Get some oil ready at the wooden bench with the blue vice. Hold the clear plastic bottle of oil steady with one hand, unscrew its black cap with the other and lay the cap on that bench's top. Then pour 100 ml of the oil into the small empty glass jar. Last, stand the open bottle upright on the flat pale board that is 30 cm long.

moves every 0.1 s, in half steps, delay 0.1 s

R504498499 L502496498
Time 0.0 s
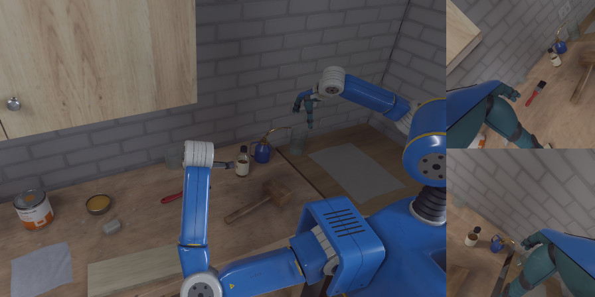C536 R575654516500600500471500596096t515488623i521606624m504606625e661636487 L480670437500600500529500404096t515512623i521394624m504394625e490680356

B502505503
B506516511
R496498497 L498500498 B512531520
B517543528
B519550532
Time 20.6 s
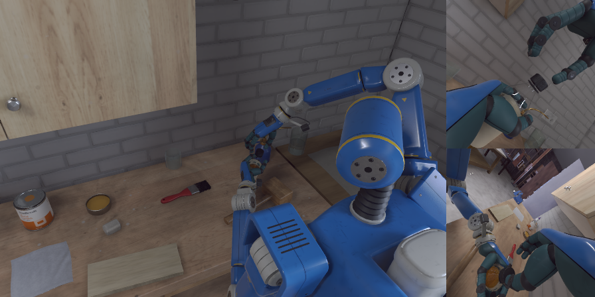C536 R534675494486598515408493461047t515516625i521577626m504578626e628592469 L540701506575501566565518426005t522465622i524433624m505457605e519736379

R522520516492498511500t501506499i500495499m500498499
R506524509t501515497i500490498m500494499
R496524501t499495501i500504501m500500501
R492520499t499493501m500501501
R495514495t499490502
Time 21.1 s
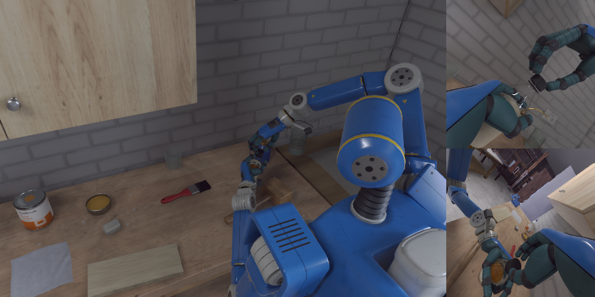C536 R536681498479597510409485460031t516525623i521570625m504573625e633599475 L540701506575501566565517426005t521465622i524433624m505457605e519736379

Ri500502500
Rt500498500
Rt500501500
hold
Rt500513500i500487500m500488500
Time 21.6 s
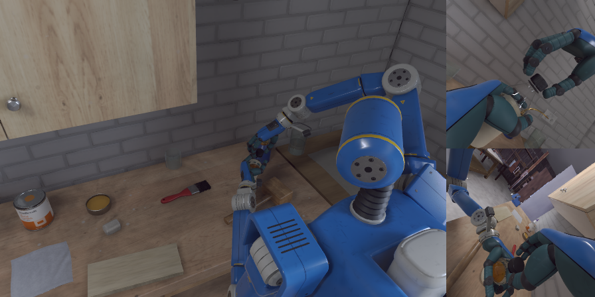C536 R536682497480597510409485460040t515519625i521574626m504574625e633600476 L541701506575501566565518426005t521465622i524433624m505457605e519736379

hold
Rt500506500i500494500m500495500
Rt502514496i500493497m500499498
Rt504534485i499480491m501493495
Rt506547474i499470485m501486493
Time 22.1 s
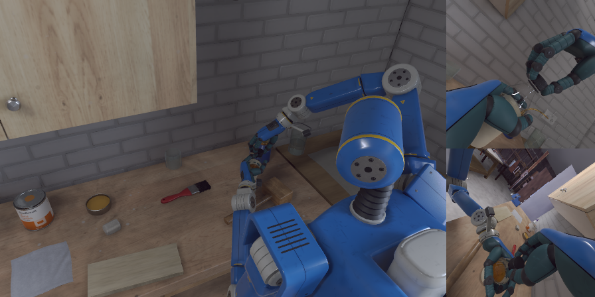C536 R536682497480597510409485460023t515528625i521566625m504565625e633600476 L540700506575500566565518426005t522465622i524433624m505457605e519736379

Rt506546473i499468484m501486493
Rt506548472i499465482m501483493
Rt506547472
Ri499465483
Rt505544475i499468485m500485494
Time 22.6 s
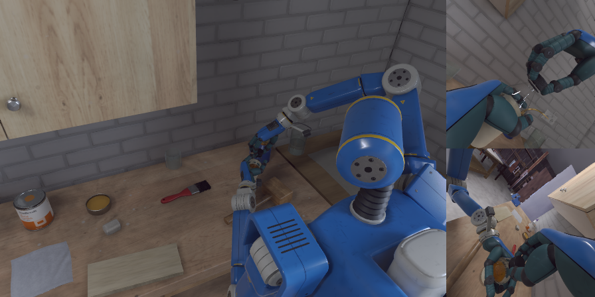C536 R536682498480597510409485461020t516530624i521565625m505564624e633600476 L540700506575500566565518426005t522465622i524433624m505457605e519736379

R501496496502498500500t504540480i498471487m500487495
R501496496504488499500t503538481i499472488
R500496498504476499500t503536483i498473489m501488495
R498496498507468497500t502535484i499475490m501489495
R500496500509464495500t502535485i503475490m501489496
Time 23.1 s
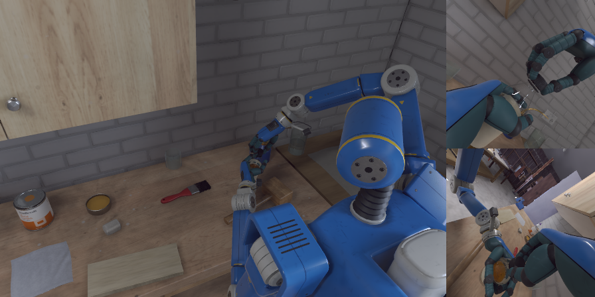C536 R536682497479597510414487451021t517529624i517565625m503564625e632601477 L540700506575500566565517426005t522465622i524433624m505457605e519736379

R500496498509460495500t500534485m501490496
R501496496509458495500t498533486i497477491
R501496496509460495500
R501496496509462495500t494534485i499476490
R501496496505474497500i499475490
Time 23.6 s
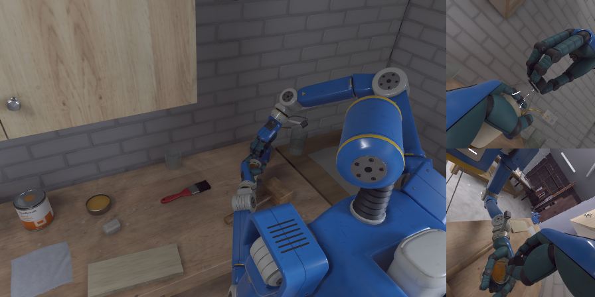C536 R536682498479597511434494425019t522530624i521565625m503562624e628604480 L540701506575500566565518426005t522465622i525433624m505457605e520736379

R501496496502488498500
Rt491533485m501493497
hold
hold
R501496496504484499500t490533485
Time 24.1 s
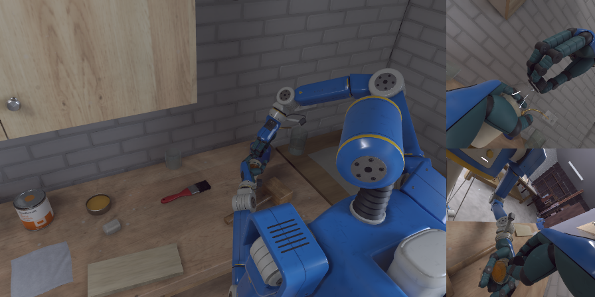C536 R536682498479597510440495420019t522530624i518566625m503562624e625605481 L540700506575500566565518426005t522465622i525433624m505457605e520736379

R501498496507468497500
R500498498509460495500t488533485
R498496498509458495500
R501496496509458495500t486532485i503474489
R501496496509460495500t484532485i503473489
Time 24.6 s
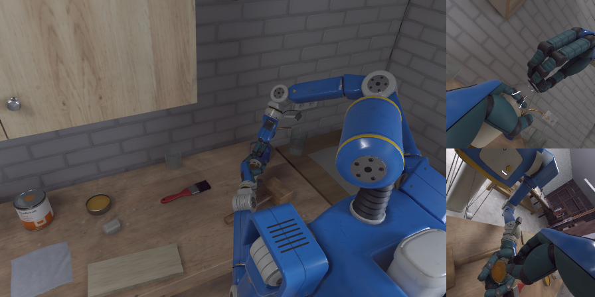C536 R535682498479597510462501408017t525531624i517566625m503561624e621608482 L540701506574500567566518427005t522465622i525433624m505457605e521737379

R503496496507472495500t482531485i500474489
Rt485528487i495489496m502488495
Rt489520491i498504502m503480492
R494494497t493522489i500502501m502477490
Rt493521490
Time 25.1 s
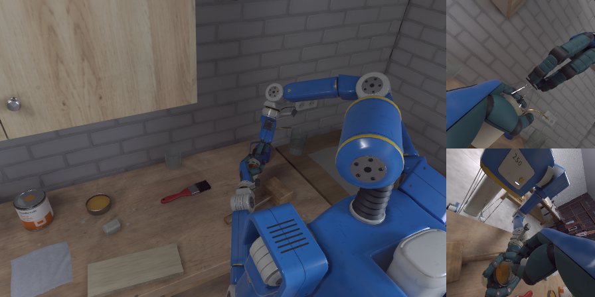C536 R536683497480598510477505403007t514538622i521549620m504570626e617609482 L539700506575499566565516426004t525464622i524432624m505457606e519736379

Rt496511496i500499500m500488496 Lm500504496
Rt501500500m501500500 Li500504500
Rt500498500i500502500m501502500
Rt499497500i500505501m500505500
Rt498487501i500516503m500510500
